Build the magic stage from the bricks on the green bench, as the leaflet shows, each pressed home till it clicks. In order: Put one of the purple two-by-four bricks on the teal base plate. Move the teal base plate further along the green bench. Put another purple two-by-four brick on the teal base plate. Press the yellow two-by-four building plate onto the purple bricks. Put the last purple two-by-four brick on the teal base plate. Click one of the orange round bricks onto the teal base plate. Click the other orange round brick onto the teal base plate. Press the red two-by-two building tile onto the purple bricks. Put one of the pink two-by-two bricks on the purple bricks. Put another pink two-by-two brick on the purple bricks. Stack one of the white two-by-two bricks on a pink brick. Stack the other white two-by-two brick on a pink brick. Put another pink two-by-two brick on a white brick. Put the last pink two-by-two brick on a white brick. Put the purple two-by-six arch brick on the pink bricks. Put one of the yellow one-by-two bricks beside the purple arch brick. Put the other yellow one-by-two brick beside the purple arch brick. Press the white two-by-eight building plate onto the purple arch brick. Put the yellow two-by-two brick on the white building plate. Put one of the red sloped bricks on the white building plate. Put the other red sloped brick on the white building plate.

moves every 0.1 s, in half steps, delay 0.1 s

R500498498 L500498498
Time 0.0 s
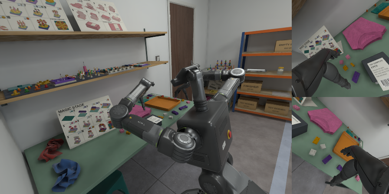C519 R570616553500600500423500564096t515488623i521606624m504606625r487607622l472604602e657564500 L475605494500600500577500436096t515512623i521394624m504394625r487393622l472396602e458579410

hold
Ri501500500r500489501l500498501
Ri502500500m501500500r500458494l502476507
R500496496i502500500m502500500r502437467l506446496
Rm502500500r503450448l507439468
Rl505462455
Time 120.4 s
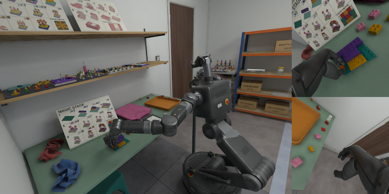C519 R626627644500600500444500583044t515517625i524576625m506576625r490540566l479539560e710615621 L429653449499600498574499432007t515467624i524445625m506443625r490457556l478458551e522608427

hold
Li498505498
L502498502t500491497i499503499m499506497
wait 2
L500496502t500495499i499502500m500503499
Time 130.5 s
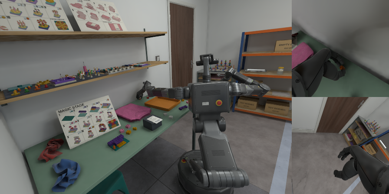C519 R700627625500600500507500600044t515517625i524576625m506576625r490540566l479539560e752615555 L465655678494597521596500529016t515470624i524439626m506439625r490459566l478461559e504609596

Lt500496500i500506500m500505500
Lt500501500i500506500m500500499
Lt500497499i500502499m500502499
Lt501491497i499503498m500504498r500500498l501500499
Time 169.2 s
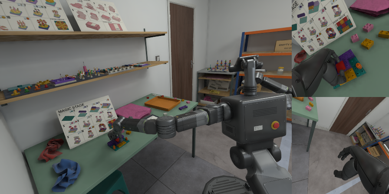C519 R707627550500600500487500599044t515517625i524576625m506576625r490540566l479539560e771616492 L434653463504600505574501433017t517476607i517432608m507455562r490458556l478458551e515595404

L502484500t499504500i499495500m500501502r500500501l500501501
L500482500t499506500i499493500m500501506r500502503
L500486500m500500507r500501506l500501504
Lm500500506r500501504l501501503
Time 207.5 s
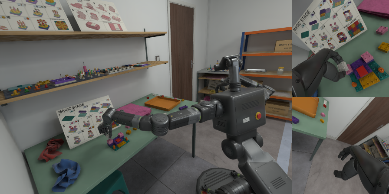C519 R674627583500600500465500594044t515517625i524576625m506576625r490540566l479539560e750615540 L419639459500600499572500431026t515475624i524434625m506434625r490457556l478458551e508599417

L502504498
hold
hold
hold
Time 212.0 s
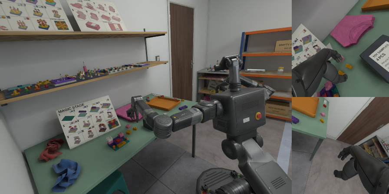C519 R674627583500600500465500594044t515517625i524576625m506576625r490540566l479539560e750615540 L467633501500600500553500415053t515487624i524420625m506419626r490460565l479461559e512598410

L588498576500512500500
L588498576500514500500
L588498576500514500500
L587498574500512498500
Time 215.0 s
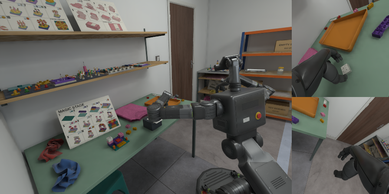C519 R674627583500600500465500594044t515517625i524576625m506576625r490540566l479539560e750615540 L531649557500600500521500402053t515487624i524420625m506419626r490460566l479461559e503603461

L502518492
L502526492500498500500t500495500i500505500m500506500
L500524496t500496500i500505500m500506500
L500518498t500496500i500505500m500506500
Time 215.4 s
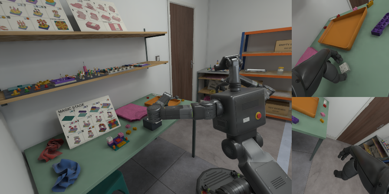C519 R674627583500600500465500594044t515517625i524576625m506576625r490540566l479539560e750615540 L531652556500600500522500402043t515483624i524425625m506425626r490460566l479461559e503604460

L500510500t500496500i500505500m500506500
Lt500496500i500505500m500506500
Lt500496500i500505500m500506500
Lt500495500i500505500m500506500
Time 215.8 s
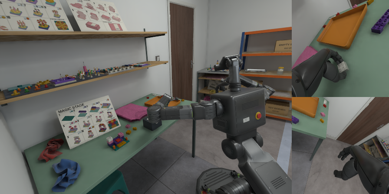C519 R674627583500600500465500594044t515517625i524576625m506576625r490540566l479539560e750615540 L531655556500600500522500402032t515478625i524431625m506432626r490460566l479461559e503605460

Lt499500500i500505500m500501499
Lt500495499i500502499m500504498
Lt501484496i499506498m500508496r500500498l500500498
Lt502474493i498509497m499512496r500500497l501500497
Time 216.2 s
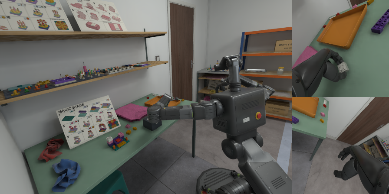C519 R674627583500600500465500594044t515517625i524576625m506576625r490540566l479539560e750615540 L531655556500600500522500402029t515479625i524435626m506435626r490460566l479461559e503605460

Lt502472492i498511497m499514495
Lt502473492i499512497r500500497l501499497
L500484498i499513496r500500497
L500462498500498500500m499514494l500500498
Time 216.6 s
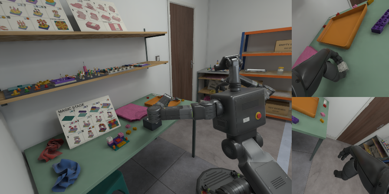C519 R674627583500600500465500594044t515517625i524576625m506576625r490540566l479539560e750615540 L531655556500600500522500402026t516476624i523435625m506435626r490460563l479461556e503605460

L492434490500494500500i498512496r500500497l500500498
L477414479500490500500
L456414462500488500500r500499497l500499498
L438430447500486500500
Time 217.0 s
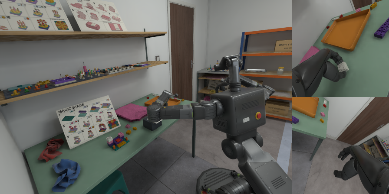C519 R674627583500600500465500594044t515517625i524576625m506576625r490540566l479539560e750615540 L529644555500600500526500403026t515476625i523435625m506436626r490460559l479460553e503602459

L423452433500486500500
L415470428500486500500r499499498l500499499
L413486426500486500500
L410494424500486498500
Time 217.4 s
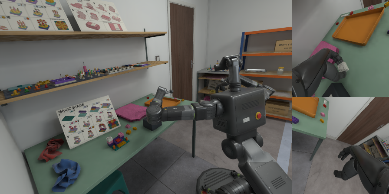C519 R674627583500600500465500594044t515517625i524576625m506576625r490540566l479539560e750615540 L515634543500600500535500406026t515476625i523435625m506436626r490459557l479459552e502599445

L412498424500486498500
L413498426500486500500
L412496424498486502500
L412496424498486500500
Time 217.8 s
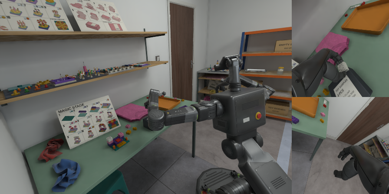C519 R674627583500600500465500594044t515517625i524576625m506576625r490540566l479539560e750615540 L497633528501600501544500410026t515476625i523435625m506436626r490458556l478458551e505599428

L412498424500486500500
L410498424500484500500
L413498426500484500500e514504459
L413498426500486500500e515506467
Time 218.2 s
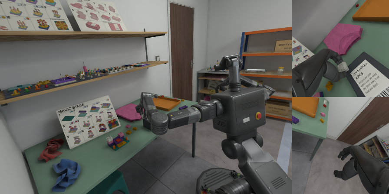C519 R674627583500600500465500594044t515517625i524576625m506576625r490540566l479539560e750615540 L479633513501600500553500415026t515476625i523435625m506436626r490458556l478458551e508598417

L413498426500486500500e513506471
L410498424500486502500
L413498426500486502500
L412498424500486500500
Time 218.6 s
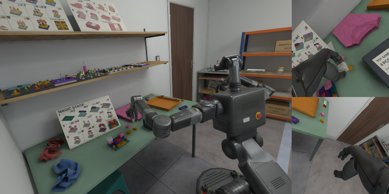C519 R674627583500600500465500594044t515517625i524576625m506576625r490540566l479539560e750615540 L461633499501600501561500421026t515476625i523435625m506436626r490458556l478458551e511599411

L415498426500484500500
L417502428500486500500
L429512439500488502500
L448526456500490502500
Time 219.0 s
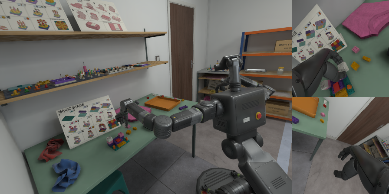C519 R674627583500600500465500594044t515517625i524576625m506576625r490540566l479539560e750615540 L443634484502600501568499427026t515476625i523435625m506436626r490458556l478458551e511598410

L471532475498492502500
L489530488
L500520498
hold
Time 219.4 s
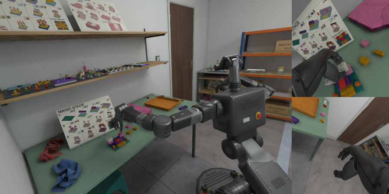C519 R674627583500600500465500594044t515517625i524576625m506576625r490540566l479539560e750615540 L435640478501600500572499431026t515476625i523435625m506436626r490458556l478458551e511598411

L502500500
hold
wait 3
L504496502
hold
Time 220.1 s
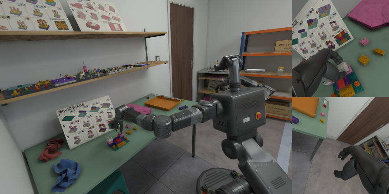C519 R674627583500600500465500594044t515517625i524576625m506576625r490540566l479539560e750615540 L435641477501600500572500431026t515476625i523435625m506436626r490458556l478458551e511598410

Lt501473491m500513495r500499499
hold
hold
L502498500
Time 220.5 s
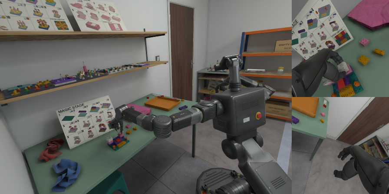C519 R674627583500600500465500594044t515517625i524576625m506576625r490540566l479539560e750615540 L435641478501600500572500431026t515476624i523435625m506435626r490457556l478458551e511598410

L504500498500502500500
L504504498
L502508498
L502508500
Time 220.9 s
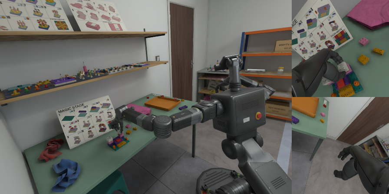C519 R674627583500600500465500594044t515517625i524576625m506576625r490540566l479539560e750615540 L436642477501600500572500430026t515476624i523435625m507435626r490457556l478458551e511598410

L502506500
L502506500
L502512500
L502516500
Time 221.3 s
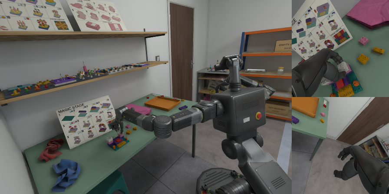C519 R674627583500600500465500594044t515517625i524576625m506576625r490540566l479539560e750615540 L436643477501600501572500430026t515476624i523435625m507435626r490457556l478458551e511598410

L502518500
L502516500
L502512500
L502506500
L502500500
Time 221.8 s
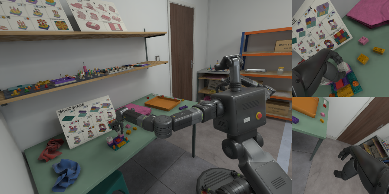C519 R674627583500600500465500594044t515517625i524576625m506576625r490540566l479539560e750615540 L436644477500600501572501430026t515476624i523435625m506435626r490457556l478458551e512598410

L502500500
L502500500
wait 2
L502498500t501486497i499506499m500507498
Lt500499500i500501500m500501500
Lt500501500i500499500m500499500
L502494502t500501500i500499500m500499500
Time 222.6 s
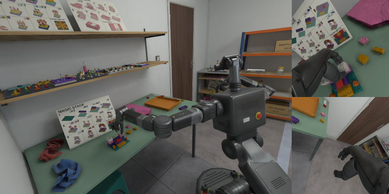C519 R674627583500600500465500594044t515517625i524576625m506576625r490540566l479539560e750615540 L436644477501600500572500430027t515477624i523434626m507435626r490457556l478458551e512598410

L502476504t500501500i500498500m500498500
L505456514500498500500t500502500i500497500m500497500
L512458549500492500500t500507499i500492499m500490499r500500503l500501502
L520476585500488500500t500510500i500488500m500487499r500501503l501502505
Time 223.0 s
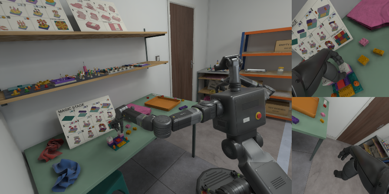C519 R674627583500600500465500594044t515517625i524576625m506576625r490540566l479539560e750615540 L436640478501600500572499431032t515479625i523432626m507432626r490457556l478458551e511598411

L525494611500488500500t500507500r500502507l500501504
L525504615500488502500t500503500r500501504
L525512613500488502500i500498500l500500502
L523520607500488502500r500500502
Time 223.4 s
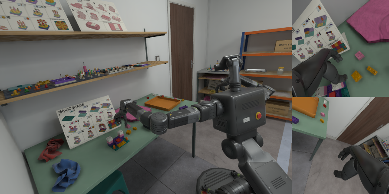C519 R674627583500600500465500594044t515517625i524576625m506576625r490540566l479539560e750615540 L440638498501600500577500437052t515487624i523420625m507420625r490459562l478460556e507598421

L518532583500488500500
L513540555500490500500r500500502l500500502
L507538526r500500502
L504530508500498502500
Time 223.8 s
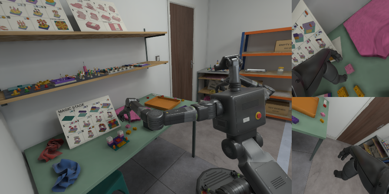C519 R674627583500600500465500594044t515517625i524576625m506576625r490540566l479539560e750615540 L443645515501600500582499443053t515487624i524420625m507419625r490459564l478460557e504600433

L504516500l501500501
Lr500501501
L502498498l501501501
hold
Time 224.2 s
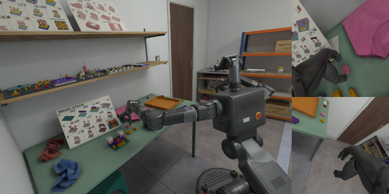C519 R674627583500600500465500594044t515517625i524576625m506576625r490540566l479539560e750615540 L444649517500600500583500444053t515487624i524420625m507419625r490459565l479460559e503601434

hold
hold
hold
L502496496
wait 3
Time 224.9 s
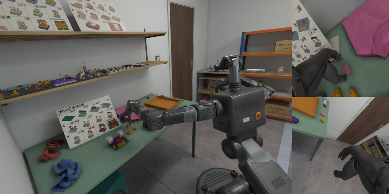C519 R674627583500600500465500594044t515517625i524576625m506576625r490540566l479539560e750615540 L444649516500600500583500444053t515487624i524420625m507419625r490460566l479461560e503601434

L504508498t500495500i500505500m500505500
L508518496
L508524496t500495500i500505500m500505500
L504522496t500496500i500505500m500505500
L502516498t500496500i500505500m500505500
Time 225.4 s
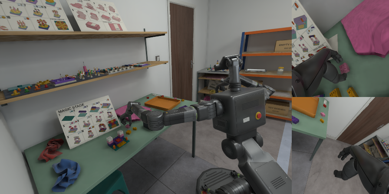C519 R674627583500600500465500594044t515517625i524576625m506576625r490540566l479539560e750615540 L444652516500600500583500444044t515483624i523424625m507424625r490460566l479461560e504601433

L502508498t500496500i500505500m500505500
Lt500496500i500505500m500505500
Lt500496500i500505500m500505500
Lt500496500i500505500m500505500
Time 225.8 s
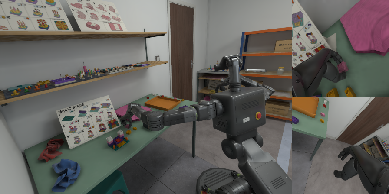C519 R674627583500600500465500594044t515517625i524576625m506576625r490540566l479539560e750615540 L445655516500600500583500444033t515478624i523431626m507430625r490460566l479461560e504602433

Lt500501500i500506500m500505500
Lt500495499i500503499m500502499
Lt501484497i499506498m499505498r500499498l500500498
Lt502474493i499509497m499508496r500500497
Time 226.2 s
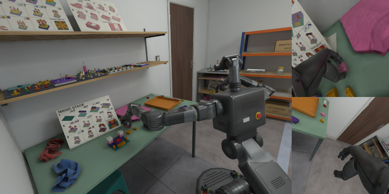C519 R674627583500600500465500594044t515517625i524576625m506576625r490540566l479539560e750615540 L445655515500600500583500444029t515479624i524435626m507435626r490460566l479461560e504602433

Lt503474492i498511496m499511495r500500497l501500497
Lt503474492i498514496m500513495r500500497
L502484498r500500497l501499497
L500462496r500500497
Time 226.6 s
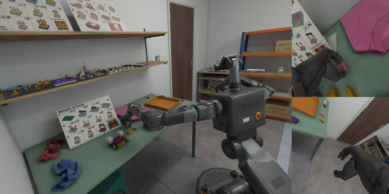C519 R674627583500600500465500594044t515517625i524576625m506576625r490540566l479539560e750615540 L445655515500600500583500444026t515475624i523434625m506434625r490460563l479461557e504602433

L493442478500502500500r500500497l500500498
L480436449500504500500r500499497l500500498
L466442419500506500500
L462454404500508500500
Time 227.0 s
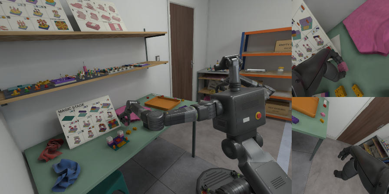C519 R674627583500600500465500594044t515517625i524576625m506576625r490540566l479539560e750615540 L443646511500600500582500443026t515475624i523435625m507434625r490460559l479460554e504600430

L457466398500508500500r500499498l500499498
L457472398500508500500
L455474396500506500500e512500465
L457474396500506500500r499499499l500499499e509502474
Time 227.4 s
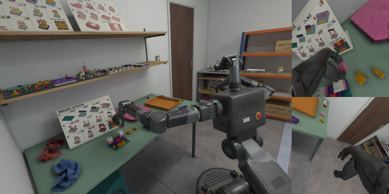C519 R674627583500600500465500594044t515517625i524576625m506576625r490540566l479539560e750615540 L434639491500600500579500439026t515475624i523435625m507434625r490459557l479459552e507598420

L457476398500506500500e507502482
L457474398500508500500e502498492
L462480408500506500500e498500502
L468486423500506500500
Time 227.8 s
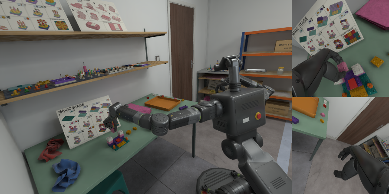C519 R674627583500600500465500594044t515517625i524576625m506576625r490540566l479539560e750615540 L425635471501600500576500435026t515475624i523435625m507434625r490458556l478458551e508598417

L480500451
L491514476
L500518492
hold
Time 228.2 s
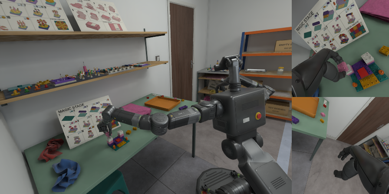C519 R674627583500600500465500594044t515517625i524576625m506576625r490540566l479539560e750615540 L420635460501600501574500433026t515475624i523435625m507434625r490458556l478458551e508598418

hold
hold
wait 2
L500498502
L500498504
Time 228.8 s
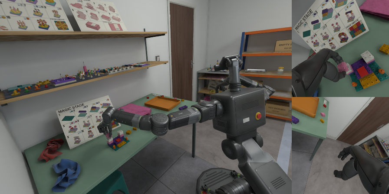C519 R674627583500600500465500594044t515517625i524576625m506576625r490540566l479539560e750615540 L420636459501600500574500433026t515475624i523435625m507434625r490458556l478458551e508598417

hold
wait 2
L502498500
L502500500500498498500
L502504500
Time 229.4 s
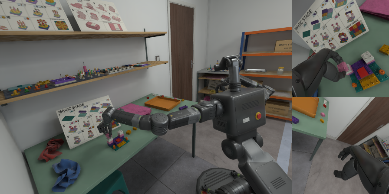C519 R674627583500600500465500594044t515517625i524576625m506576625r490540566l479539560e750615540 L419637460501600500574500433026t515475624i523435625m507434625r490458556l478458551e508599418

L502506502
L502506500
L502504500
L504508498
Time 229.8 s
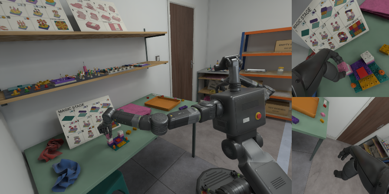C519 R674627583500600500465500594044t515517625i524576625m506576625r490540566l479539560e750615540 L419638460502600500575499434026t515475624i523435625m507434625r490458556l478458551e508599418

L504512500
L502518500
L502520500
L502520500
